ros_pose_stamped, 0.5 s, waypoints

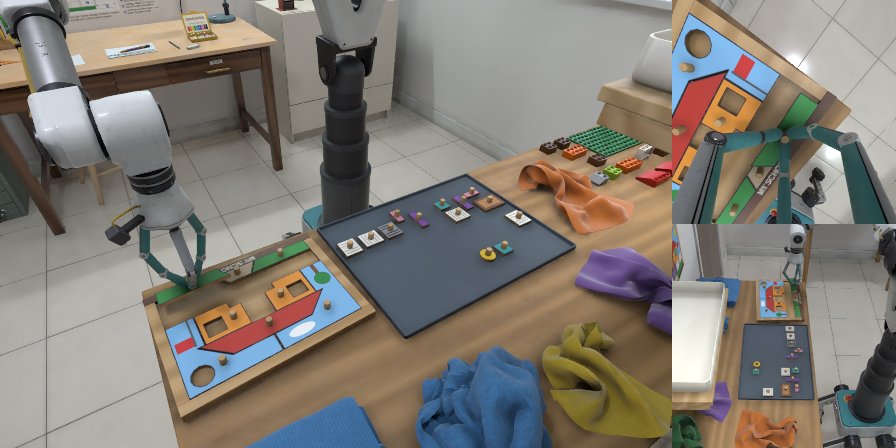R 378 -562 777, 0 0 -100, -100 -8 0, 6, tips 0 -9 198, 9 5 199, -8 5 198. Base. Camera 912 -582 1288, -66 39 -64, 52 86 -1
pose: {position: {x: 0.3782, y: -0.5622, z: 0.7766}, orientation: {x: -0.733, y: 0.680, z: 0.001, w: 0.001}}
gripper: {position: 0.0064}
thumb: {thumb_x: 0.0000, thumb_y: -0.0086, thumb_z: 0.1981}
index: {index_x: 0.0091, index_y: 0.0054, index_z: 0.1986}
middle: {middle_x: -0.0082, middle_y: 0.0052, middle_z: 0.1983}
base: {forward: 0.0000, left: 0.0000, turn_left: 0.000}

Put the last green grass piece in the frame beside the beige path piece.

pose: {position: {x: 0.3777, y: -0.5648, z: 0.7662}, orientation: {x: -0.734, y: 0.680, z: -0.002, w: 0.000}}
gripper: {position: 0.0026}
thumb: {thumb_x: 0.0000, thumb_y: 0.0027, thumb_z: 0.1940}
index: {index_x: -0.0096, index_y: -0.0047, index_z: 0.1899}
middle: {middle_x: 0.0084, middle_y: -0.0043, middle_z: 0.1912}
base: {forward: 0.0000, left: 0.0001, turn_left: 0.000}
